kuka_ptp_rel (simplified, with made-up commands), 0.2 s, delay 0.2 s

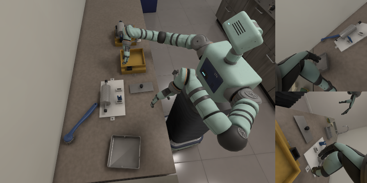R joints 46 58 -12 79 124 -102 -44, 544 -348 152, 39 -4 -92, 8 100 0, 35, tips 13 15 104, 17 63 106, 4 63 105. L joints 104 58 -71 120 116 -114 129, 426 101 258, 0 1 -100, -99 -14 0, 81, tips 13 10 103, 18 -89 104, 3 -89 105. Torso joints 377. Base. Camera 630 440 950, -12 -53 -84, -97 24 -1

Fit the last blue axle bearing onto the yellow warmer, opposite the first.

R: PTP_REL {A1 3.73, A2 -4.81, A3 -3.53, A4 -0.51, A5 -5.41, A6 2.65, A7 3.91}
R: GRIP(34.9)
L: PTP_REL {A1 0.07, A2 0.02, A3 0.00, A4 0.03, A5 0.07, A6 -0.03, A7 0.04}
